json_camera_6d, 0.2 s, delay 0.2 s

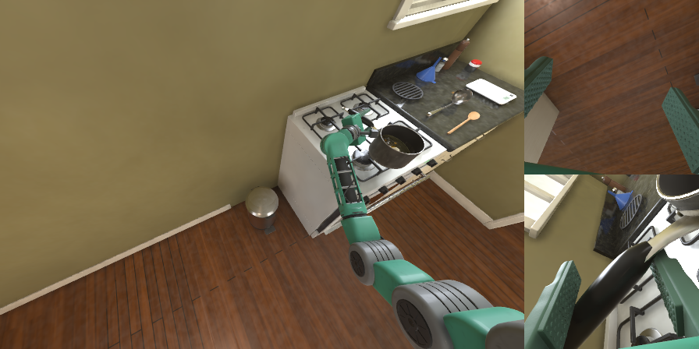R 442 -230 733, 76 -51 39, 42 86 31, 60. L -383 550 388, -1 51 86, 24 -83 50, 104. Base. Head -37 58. Camera 1602, 0 -52 -85
{"right": {"position": [0.442, -0.230, 0.733], "rotation": [0.492, 0.069, -0.868, 0.418, 0.856, 0.305], "gripper": 0.060}, "left": {"position": [-0.383, 0.550, 0.388], "rotation": [-0.971, -0.210, 0.113, 0.238, -0.835, 0.497], "gripper": 0.104}, "base": [0.000, 0.000, 0.000], "head": [-0.648, 1.019]}

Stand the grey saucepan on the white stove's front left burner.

{"right": {"position": [0.443, -0.232, 0.731], "rotation": [0.468, 0.035, -0.883, 0.445, 0.854, 0.269], "gripper": 0.054}, "left": {"position": [-0.382, 0.550, 0.389], "rotation": [-0.971, -0.209, 0.115, 0.238, -0.834, 0.498], "gripper": 0.104}, "base": [0.022, 0.008, 0.054], "head": [-0.647, 1.019]}
